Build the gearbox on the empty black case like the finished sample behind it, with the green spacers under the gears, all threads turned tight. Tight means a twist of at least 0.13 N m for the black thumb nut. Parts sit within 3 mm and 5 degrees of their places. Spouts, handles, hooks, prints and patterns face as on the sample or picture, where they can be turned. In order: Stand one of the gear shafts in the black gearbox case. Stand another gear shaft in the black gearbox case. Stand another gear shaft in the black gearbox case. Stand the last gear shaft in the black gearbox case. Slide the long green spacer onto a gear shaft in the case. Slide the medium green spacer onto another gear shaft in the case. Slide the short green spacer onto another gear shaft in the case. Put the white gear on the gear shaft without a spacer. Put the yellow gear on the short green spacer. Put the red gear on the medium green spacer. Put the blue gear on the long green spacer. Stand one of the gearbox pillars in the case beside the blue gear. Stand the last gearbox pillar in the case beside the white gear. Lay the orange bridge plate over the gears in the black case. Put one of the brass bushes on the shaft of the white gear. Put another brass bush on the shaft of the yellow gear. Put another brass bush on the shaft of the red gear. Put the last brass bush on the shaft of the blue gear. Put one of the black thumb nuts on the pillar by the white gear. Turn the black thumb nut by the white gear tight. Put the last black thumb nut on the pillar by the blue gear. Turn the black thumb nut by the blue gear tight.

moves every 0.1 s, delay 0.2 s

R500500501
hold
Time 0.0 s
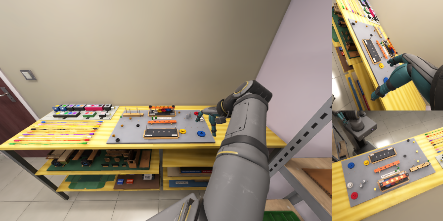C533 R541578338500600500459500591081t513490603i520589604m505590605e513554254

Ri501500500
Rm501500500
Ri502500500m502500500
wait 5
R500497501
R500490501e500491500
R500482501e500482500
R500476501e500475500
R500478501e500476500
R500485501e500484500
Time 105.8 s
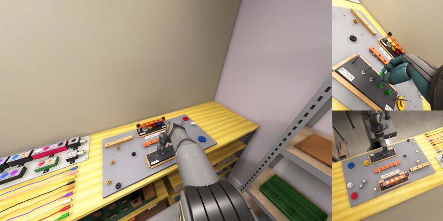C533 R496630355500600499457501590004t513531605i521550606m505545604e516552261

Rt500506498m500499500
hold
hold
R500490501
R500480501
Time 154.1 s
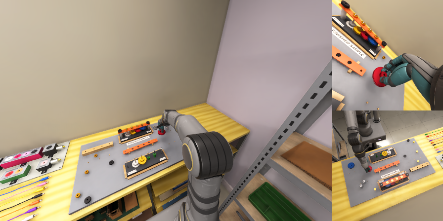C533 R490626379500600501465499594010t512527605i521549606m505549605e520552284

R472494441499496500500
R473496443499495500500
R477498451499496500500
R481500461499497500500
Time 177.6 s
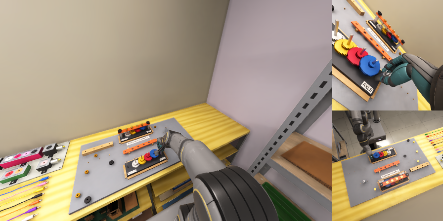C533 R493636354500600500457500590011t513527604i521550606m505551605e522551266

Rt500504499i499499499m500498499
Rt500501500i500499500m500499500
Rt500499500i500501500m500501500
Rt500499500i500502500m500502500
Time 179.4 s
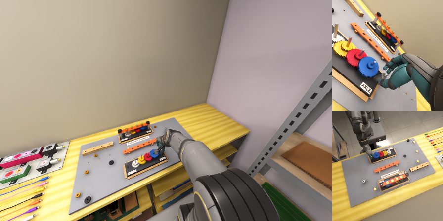C533 R493632355500600500457500590027t513520604i520559605m505559605e522551263

R503490524
R505499540
R507504553
R509507563
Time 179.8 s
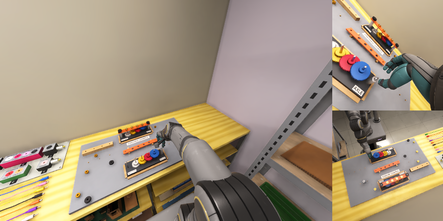C533 R493626360500600500457500590027t513520604i520559605m505559605e522551268

R509509567
R509510569
R509511568
R509510562
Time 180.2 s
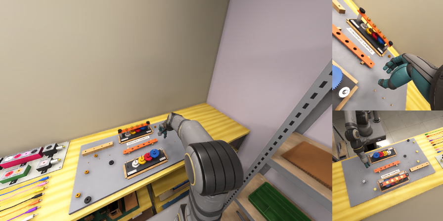C533 R497629383500600499457500590027t513520604i520559605m505559605e520553289

R508509553
R506508539
R504507527
R502505514
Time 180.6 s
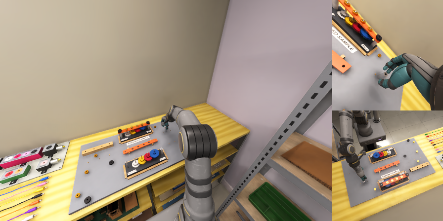C533 R499632401500600499457500590027t513520604i520559605m505559605e520561306

hold
hold
hold
R500507500
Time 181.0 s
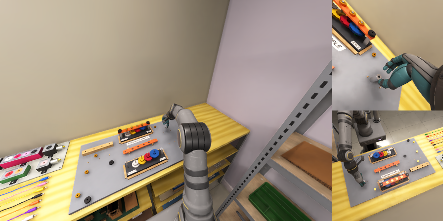C533 R500634406500600500457500590027t513520604i520559605m505559605e520563309

R499514500
R499520500
R500520500
R500514500
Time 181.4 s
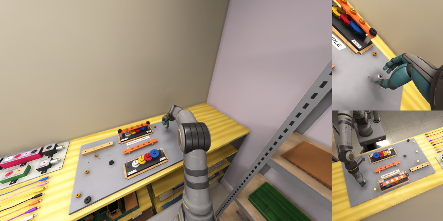C533 R500638406500600500457500590027t513520604i520559605m505559605e520563310

hold
hold
hold
hold
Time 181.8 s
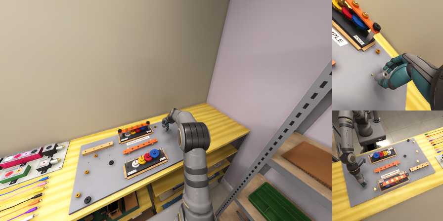C533 R500641406500600500457500590027t513520604i520559605m505559605e520564311

Rt500505500i500494500m500495500
hold
Ri500494500m500494500
Rt500504500i500494500m500494500
Rt500504500i500494500m500494500
Rt500504500i500494500m500494500
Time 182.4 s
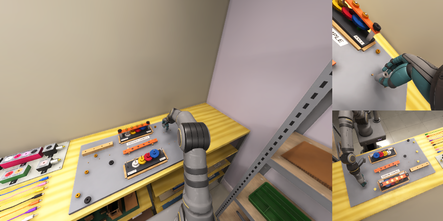C533 R500641406500600500457500590017t513524604i520553606m505554606e520564311

Rt500499500i499499500m500494500
Rt500504499i499497499m500498499
Rt501508498i499497499m500498498
Rt500507498m500500498
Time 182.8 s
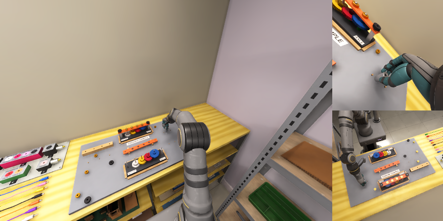C533 R500641406500600500457500590012t513524605i520549606m505548606e520564311

hold
hold
R500496500t500504499m500498499
R500489499
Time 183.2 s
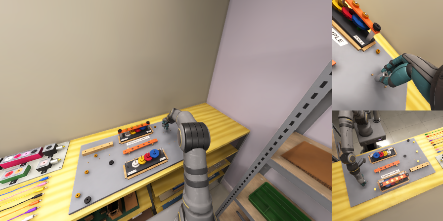C533 R500641406500600500457500590010t513527604i520549606m505550605e520564311

R497485495
R493486490i499497498
R486488480t501505499
R479488471
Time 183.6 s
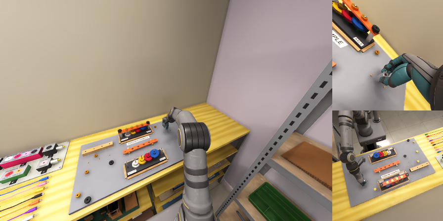C533 R499637404500600500457500590010t513526604i520549606m505550605e520563309

R472486461
R467485453
R464484449t500506498i499496499
R463484447m500497499
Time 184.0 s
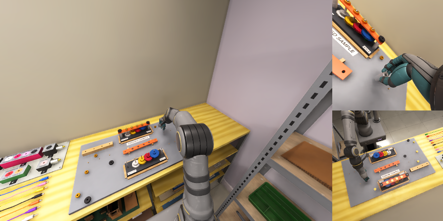C533 R492633394500600501457499590010t513526604i520549605m505550605e517557298

R463484447
R463484447
R462484446
R462483446
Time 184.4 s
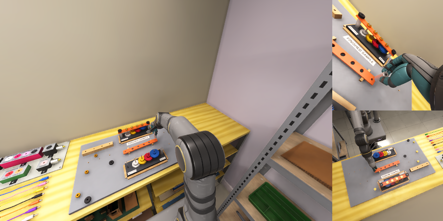C533 R479628376500600501457499590010t513527604i520549605m505549605e517552283

R462483447499501500500
R463483447
R463485448
R463488449
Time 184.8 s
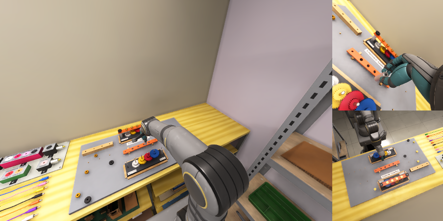C533 R464622355500600501457500590010t513527604i520549605m505549605e521551272

R466492453
R472496461
R479501471
R486505480
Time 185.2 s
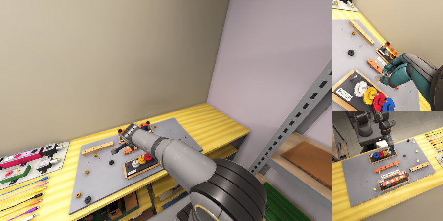C533 R452618339500600501458500591010t513527604i520549605m505549605e522551266

R492506489
R496505495
R499502499
hold
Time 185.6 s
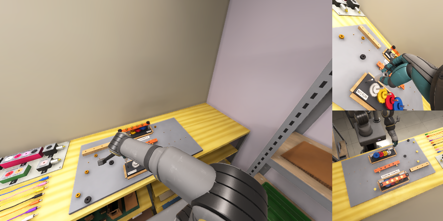C533 R448620334500600500458500591010t513527604i520549605m505549605e522551266

hold
hold
hold
R501500502
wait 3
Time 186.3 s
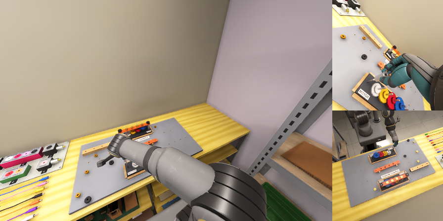C533 R448620333500600500458500591010t513527604i520549605m505549605e522551266

R500503501
R499506502
R499508502
R500508502
hold
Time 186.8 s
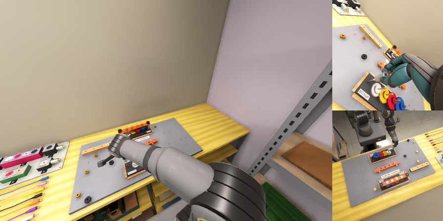C533 R447621334500600500458500591010t513527604i520549605m505549605e521551267

hold
hold
hold
R501508500
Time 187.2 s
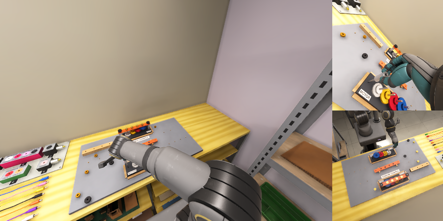C533 R447623334500600500458500591010t513527604i520549605m506549605e521551267

R501516500
R501527500
R500531500
R501529500
R501522501
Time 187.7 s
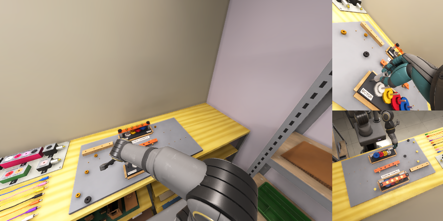C533 R448631334500600500458500591010t513527604i520549605m506549605e519551269

R501513501
R500506501
hold
hold
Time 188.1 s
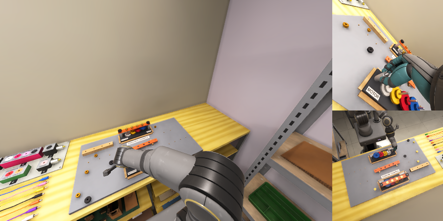C533 R448636334500600500458500591010t513526604i520548605m505549605e517551272

hold
Rt500505499i500498500m500499500
Rt500502500i500499500
Rt500499500i500501500m500501500
Rt500499500
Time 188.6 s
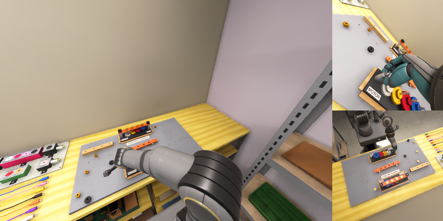C533 R448637333500600500458500591011t513526604i520549606m506550605e517551272

Rt500498500i500502500m500502500
Rt500498500i500503500m500503500
Rt500494500i500508500m500508500
Rt500489500i500513500m500512500
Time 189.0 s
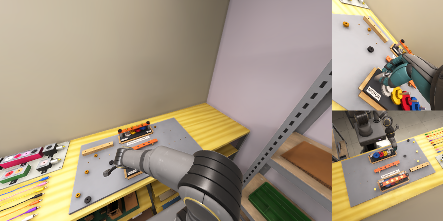C533 R448637334500600500458500591015t513524604i520551606m506552605e517551272

Ri500512500m500512500
Rt500494500
hold
Rm500501500
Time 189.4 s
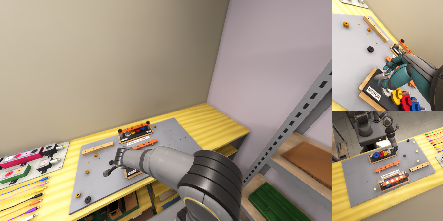C533 R448637333500600500458500591036t512515604i520563606m506563605e517551272

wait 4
R501498501
R501489503
R502479504
R502472507
